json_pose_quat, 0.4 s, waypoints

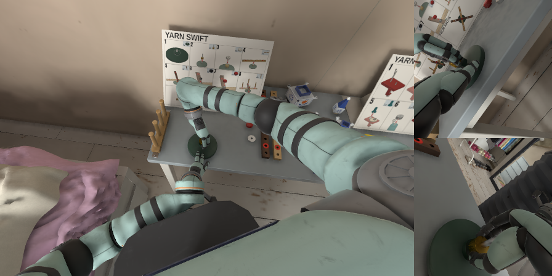R 435 -138 44, 0 0 -100, -100 -7 0, 22, tips 13 25 103, 18 59 105, 3 60 105. L 323 -70 1, 10 11 -99, -86 50 -3, 25, tips 46 -87 63, 22 -121 81, 4 -129 86. Base. Camera 111 -16 671, 45 -20 -87, -33 -94 4
{"right": {"position": [0.435, -0.138, 0.044], "rotation": [0.002, 0.730, -0.683, 0.001], "gripper": 0.022, "thumb": [0.013, 0.025, 0.103], "index": [0.018, 0.059, 0.105], "middle": [0.003, 0.060, 0.105]}, "left": {"position": [0.323, -0.070, 0.001], "rotation": [0.068, -0.497, 0.865, 0.023], "gripper": 0.025, "thumb": [0.046, -0.087, 0.063], "index": [0.022, -0.121, 0.081], "middle": [0.004, -0.129, 0.086]}, "base": [0.000, 0.000, 0.000]}

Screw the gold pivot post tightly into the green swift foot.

{"right": {"position": [0.433, -0.138, 0.044], "rotation": [-0.002, 0.397, -0.918, 0.000], "gripper": 0.006, "thumb": [0.015, 0.039, 0.099], "index": [0.017, 0.045, 0.102], "middle": [0.003, 0.053, 0.103]}, "left": {"position": [0.323, -0.069, -0.003], "rotation": [0.062, -0.495, 0.866, 0.036], "gripper": 0.022, "index": [0.022, -0.120, 0.081], "middle": [0.006, -0.123, 0.092]}}
